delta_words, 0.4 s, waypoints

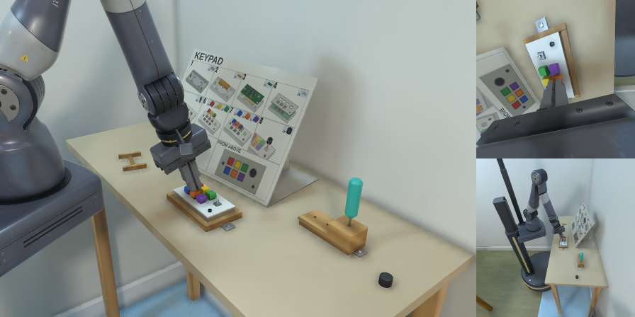R -89 449 814, 23 96 18, -76 29 -58, 4. Camera 1308, 1 43 90, 100 -1 0

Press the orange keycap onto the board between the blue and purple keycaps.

R right 5 down 1 away 3 cw 1 tipleft 1 open 3
